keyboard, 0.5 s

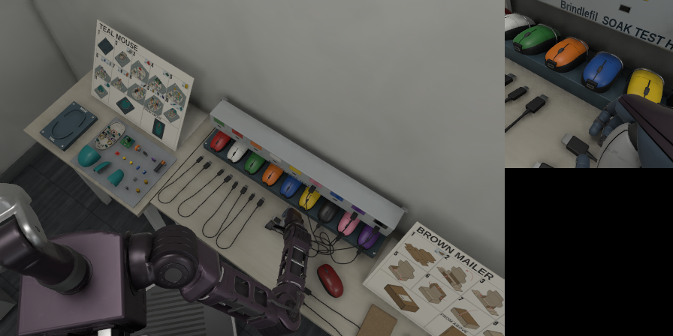R 116 1277 423, -40 91 12, 49 10 87, 15, tips 14 20 91, 14 58 92, 5 36 63, -8 34 55, -18 33 50. Base. Camera 1293, 2 90 43, 100 -2 0

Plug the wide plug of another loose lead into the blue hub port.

> a2 f13 w2 x1
